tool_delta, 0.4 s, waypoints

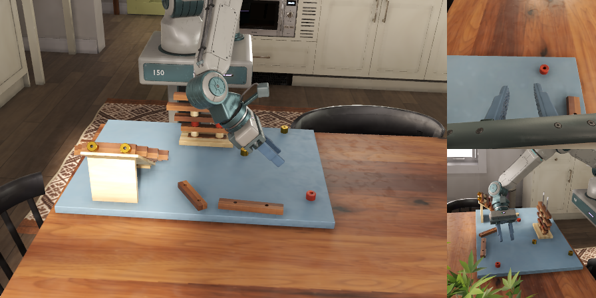R 134 540 962, 71 71 5, 7 0 -100, 38. Camera 1402, 1 48 88, 100 -3 0

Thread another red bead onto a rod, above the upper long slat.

R529556576505500495500
